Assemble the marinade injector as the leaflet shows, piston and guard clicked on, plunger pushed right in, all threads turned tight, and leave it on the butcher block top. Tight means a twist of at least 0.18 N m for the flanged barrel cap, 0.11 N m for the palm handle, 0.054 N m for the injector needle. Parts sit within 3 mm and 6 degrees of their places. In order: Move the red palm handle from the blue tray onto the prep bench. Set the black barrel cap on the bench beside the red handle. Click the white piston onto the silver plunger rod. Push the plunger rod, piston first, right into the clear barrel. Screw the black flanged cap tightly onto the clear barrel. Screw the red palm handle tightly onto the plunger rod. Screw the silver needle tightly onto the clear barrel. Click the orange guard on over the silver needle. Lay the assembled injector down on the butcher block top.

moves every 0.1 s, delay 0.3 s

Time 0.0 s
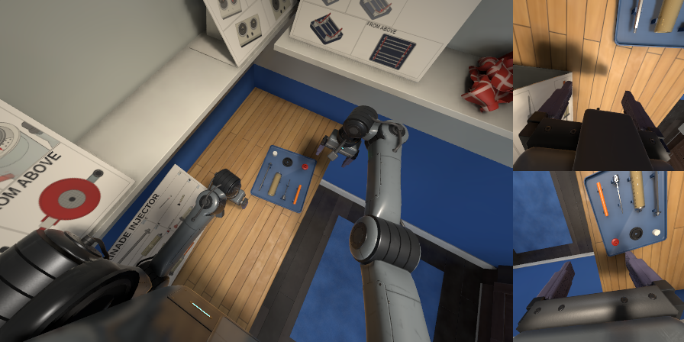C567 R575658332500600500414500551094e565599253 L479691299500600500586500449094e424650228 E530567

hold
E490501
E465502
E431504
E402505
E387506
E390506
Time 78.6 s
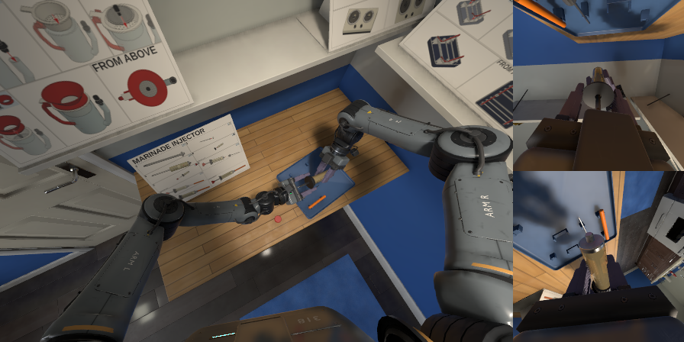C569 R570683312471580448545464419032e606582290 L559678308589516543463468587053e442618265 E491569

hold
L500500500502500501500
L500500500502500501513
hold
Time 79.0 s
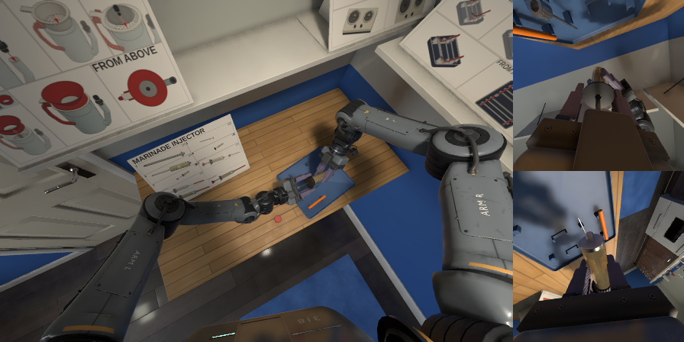C569 R570683312472580447546462419032e604582291 L559678308589517543469453583053e443617266 E491569

hold
hold
hold
hold
hold
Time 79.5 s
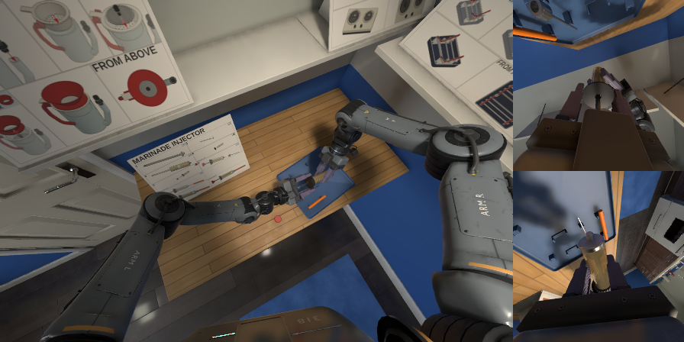C569 R570683312473580447546462419032e604582291 L559678308589517543469452582058e443617266 E491569

hold
R500500501501500501500 L500500500481496490500
R500500501503501502500 L500500500461493481500
R500500500504501502500 L500500499455492478500
R500499500505501503500 L500499500455491478500
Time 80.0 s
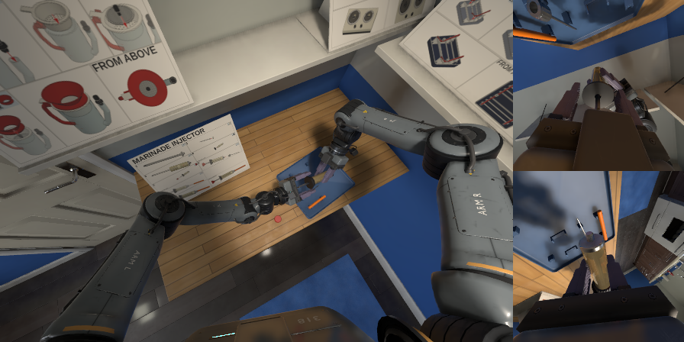C569 R570683312473580446545461420032e603582291 L559678308589517543470451582066e443616266 E491569

R500499500504501503500 L500500500454491478500
R500499500504501502500 L500500500455492478500
R499499501504501502500 L499500500455492478500e495513486
R500500501504501502500 L500500500455492478500
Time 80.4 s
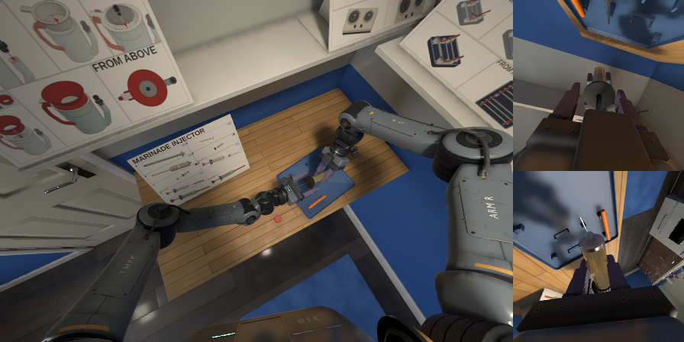C569 R570683312470582451546467417032e609581288 L559678308589517543454520587066e438623260 E491569

R500500500504501503500 L500499500455491478500
R500499501504501503500 L500500500455491478500
R500499501504501502500 L500501500455492478500
R500499501504501502500 L500500501455492478500
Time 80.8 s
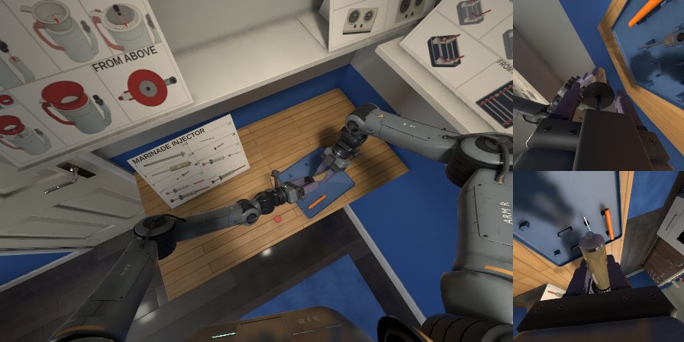C569 R570683312467584457545474415032e614581285 L559678308589517542464583543066e436630253 E491569

R500499500504501502500 L500500500455492478500
R500499501504501502500 L501500499455492478500
R500500501504501502500 L500500500455491479500
R500500500504501503500 L500499500455491479500e507510484
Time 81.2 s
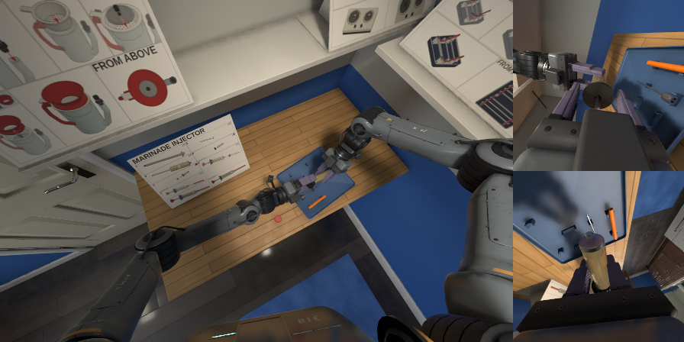C569 R570683312463585463545481413032e619581281 L559678308589516542495596474066e436636244 E491569

R500500500504501503500 L500500500455492478500
R500499501505500502500 L500500501455492477500
R500499501504500502500 L500500500455491478500
R500499500504501502500 L500500500455492478500
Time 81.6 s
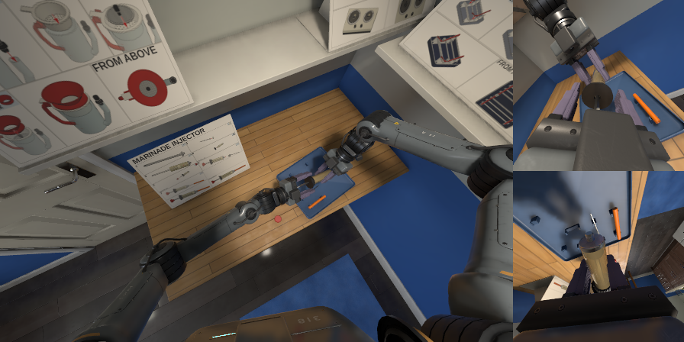C569 R570683313460586469544488411032e623580278 L559678308589517543528553420066e439642236 E491569

R500500500504501502500 L500499500455492478500
R500499501503501502500 L497499499458492480500
R500499500502501501500 L481496490474495488500
R500500500501500501500 L466494483e468505478
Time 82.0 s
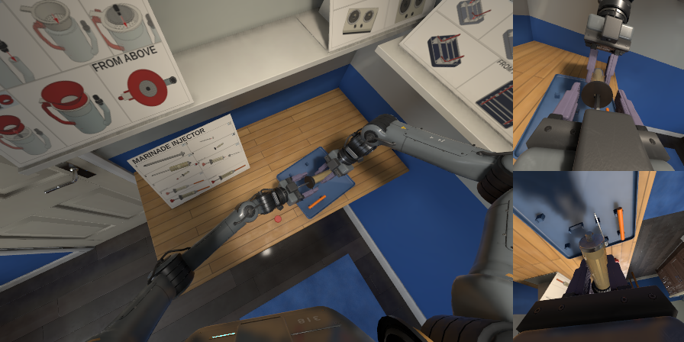C569 R570683313457587475543495410032e627580274 L559678308589516543545479413066e444645227 E491569

L473496488499500499500e465499495
L491498497e474494514
Le479491522
Re500496501 Le481489524
